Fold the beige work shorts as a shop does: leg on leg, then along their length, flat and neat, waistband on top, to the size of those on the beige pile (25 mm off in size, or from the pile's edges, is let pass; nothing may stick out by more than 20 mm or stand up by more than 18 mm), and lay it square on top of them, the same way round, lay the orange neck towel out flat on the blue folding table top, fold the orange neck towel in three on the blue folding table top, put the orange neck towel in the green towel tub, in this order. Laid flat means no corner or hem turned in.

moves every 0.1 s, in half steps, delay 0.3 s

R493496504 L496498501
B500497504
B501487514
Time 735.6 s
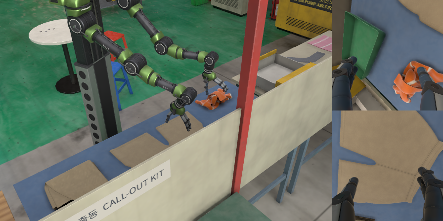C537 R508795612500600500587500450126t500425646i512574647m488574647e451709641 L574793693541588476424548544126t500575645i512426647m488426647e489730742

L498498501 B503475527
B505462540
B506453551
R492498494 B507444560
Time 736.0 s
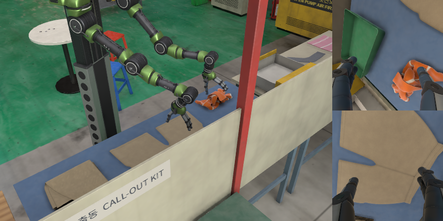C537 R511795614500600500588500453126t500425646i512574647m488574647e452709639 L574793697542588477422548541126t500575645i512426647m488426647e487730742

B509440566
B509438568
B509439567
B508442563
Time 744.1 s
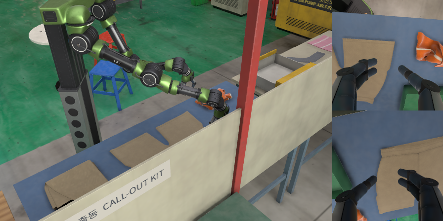C537 R565793599492600500415493448045t500468646i512530647m488530647e474706605 L527789688500600501581500558046t500532645i512469647m488469647e435747715

R495564504e518520497 L499566502e502556499
R495560504e510538499 L499564502e504558499
R494558502e504554499 L498562501e504558499
R494558502e500560500 L498562501e504560499
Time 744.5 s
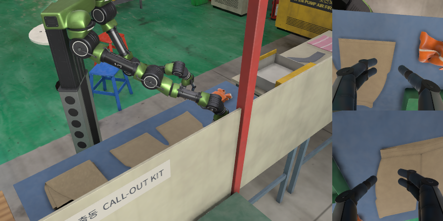C537 R565802599492600500415493448045t500468646i512530647m488530647e476709605 L527798688500600501581500558046t500532645i512469647m488469647e435755715

R492558502e500562500 L496560501e504560499
R492558502e500562500 L498562501e504560499
R492558502e500562500 L499560502e504560499
R494558502e498564501 L499560502e504560499
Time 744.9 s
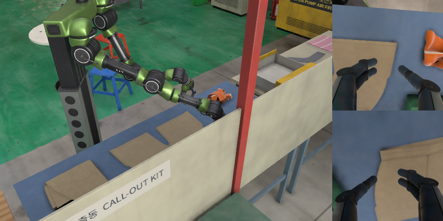C537 R565812599492600500415493448045t500468646i512530647m488530647e477718605 L527808688500600501581500558046t500532645i512469647m488469647e435765715

R494556502e498564501 L499558502e504560499
R494558502e498564501 L498560501e504560499
R492554502e498568501 L498558501e504560499
R492546502e485590504 L498548501e506558498
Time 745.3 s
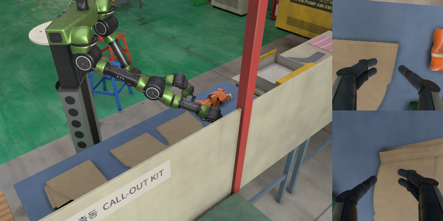C537 R565820599492600500415493448045t500468646i512530647m488530647e477725605 L527817688500600501581500558046t500532645i512469647m488469647e435772715

R493530504e485578504 L498534501e506544498
Re490552503
hold
R492498502
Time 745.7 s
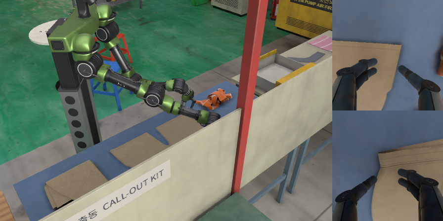C537 R565829598491600500415493448045t500468646i512530647m488530647e476737605 L527826688500600501581500558046t500532645i512469647m488469647e435782715

L497500503
hold
hold
R494498502499502498500 L499504502
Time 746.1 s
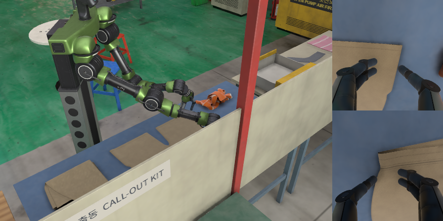C537 R565831599492600500415493448045t500468646i512530647m488530647e474744605 L527827688500600501581500558046t500532645i512469647m488469647e435785715

R492500500499504498500 L499508502
R489504499499506496500 L499516502
R487506497500508494500 L499520502
R486508495500508492500 L499524504
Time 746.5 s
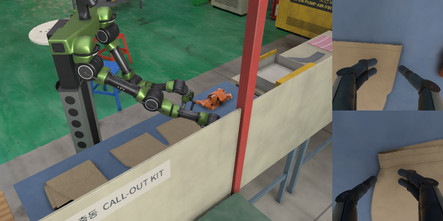C537 R565831598492600500415493448045t500468646i512530647m488530647e473746605 L527828688500600501581500558046t500532645i512469647m488469647e435785715

R486510495500508492500 L499524504
R488510495500508492500 L501526504
R488510495500508494500 L501524502
R488508495500508494500 L501522502
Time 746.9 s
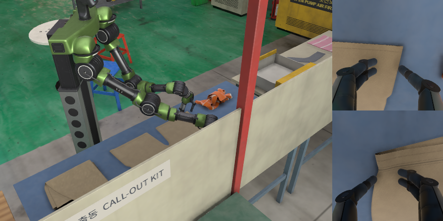C537 R564833598496600500412496452045t500468646i512530647m488530647e468754606 L527831689500600501581500558046t500532645i512469647m488469647e434786715

R491506496 L499516502
R493502498499504496500 L499510502
hold
hold
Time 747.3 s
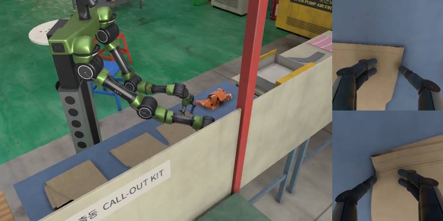C537 R563834597499600500410499455045t500468646i512530647m488530647e465758606 L527835689500600501581500558046t500532645i512469647m488469647e434786715

hold
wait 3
R497496503
R495496505 L498500501
hold
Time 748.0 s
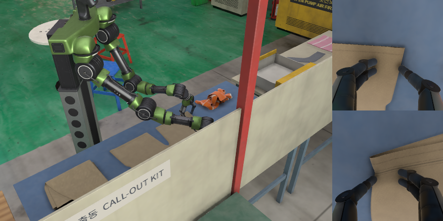C537 R562835596500600500410500457045t500468646i512530647m488530647e463760606 L527836689500600501581500558046t500532645i512469647m488469647e434786715

hold
hold
L498498501
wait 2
R496500501 L498502501
R496502501 L498504501
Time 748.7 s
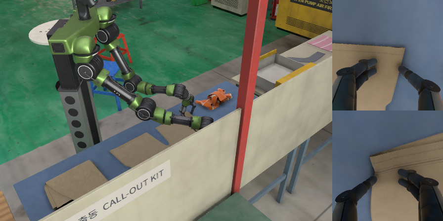C537 R562834597500600500410500457045t500468646i512530647m488530647e463761607 L527836689500600501581500558046t500532645i512469647m488469647e434786715

R496504501 L498508501
R496506501 L499508502
R498506501 L499510502
R499506502 L499510502
R499506502 L496510501
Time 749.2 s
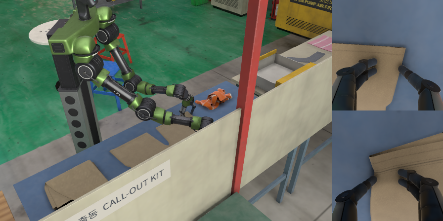C537 R562835597500600500410500457045t500468646i512530647m488530647e463761607 L527837689500600501581500558046t500532645i512469647m488469647e434786715

R497506503
R499508502
R498506501 L499508502
R498508501 L499506502
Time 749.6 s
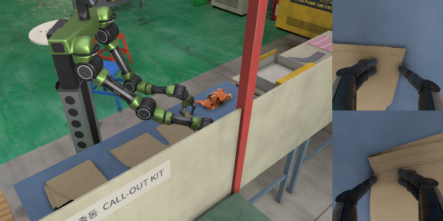C537 R562837597500600500410500457045t500468646i512530647m488530647e464760607 L527838689500600500581500558046t500532645i512469646m488469646e434786715

hold
hold
hold
Rt500503500i500498500m500498500 Lt500498500i500502500m500502500
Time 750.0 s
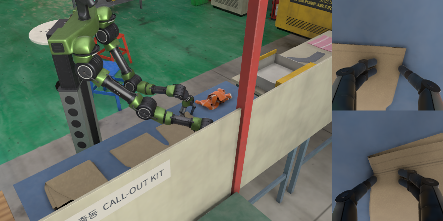C537 R562837597500600500410500457046t500468646i512531647m488531647e464759606 L527838689500600500581500558046t500532645i512469646m488469646e434785715

Rt500505500i500495500m500495500 L496506501500500500500t500495500i500504500m500504500
R494506500t500505500 L494506500
R491506498t500505500m500495500 L494508500t500495500i500504500m500504500
R489506499t500505500i500495500m500495500 L493506498t500495500i500504500m500504500
R489504499t500505500m500495500 L493506498t500495500i500504500m500504500
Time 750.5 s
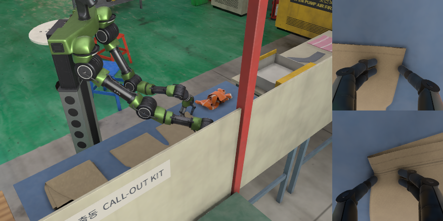C537 R562837597500600500410499457041t500471646i512529646m488529646e464759606 L527838689500600500581500558041t500529645i512471646m488471646e434785715

R489504499t500505500i500496500m500495500 L491506498t500495500i500504501m500504501
R489506499t500505500i500496500m500495500 L491508498t500495500i500504501m500504501
R489506499t500505500i500496500 L491508498t500495500i500504501m500504501
R489506497t500505500i500496500m500495500 L491508498t500495500i500504500m500504500
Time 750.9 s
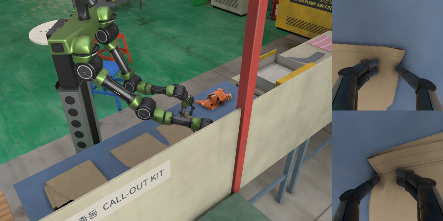C537 R561837597500600500410500457033t500476646i512525646m488525646e463760606 L526838688499600500581501558033t500524645i512474646m488474646e434786715

Rt500505500i500496501 L493506498t500495500i500504500m500504500
R491506498t500505500i500496501m500496501 L493506498t500495500i500504500m500504500
R489506499t500505500i500496501m500496501 L493506498t500495500i500504501m500504501
R489506497t500506500i500495500m500495500 L491506498t500495500i500504501m500504501
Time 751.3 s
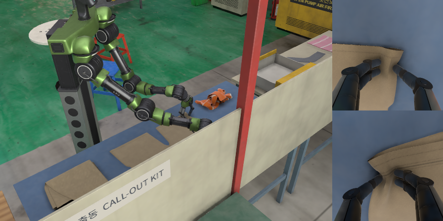C537 R560837596500600500410500457022t500482646i512521646m488521646e462762606 L525838687500600500581501558022t500518645i512479646m488479646e433786715

R489506497t500506500i500495500m500494500 L491506498t500495500i500504501m500504501
R489506499t500506500i500495500m500495500 L491508498t500495500i500505500m500505500
R489506499t500506500i500495500m500495500 L491508498t500495500i500505500m500505500
Rt500506500i500495500m500494500 Lt500494500i500505500m500505500
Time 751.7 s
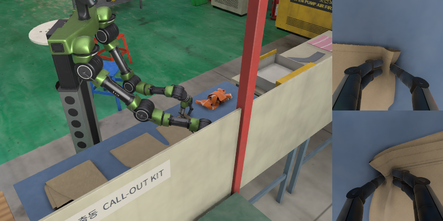C537 R559837595500600500410500456012t500488646i512516647m488516647e460763606 L524837687500600500581500558012t500512646i512483646m488483647e433786715

R494506500t500507499i500495500 Lt500494499i500505500m500505500
Rt500502499i500494500m500494500 Lt500499499i500505500m500505500
Ri500493499m500496499 L496508501i500506499m500506499
R496506501t500508497i500495498m500495498 Lt500495498i500504498m500504498
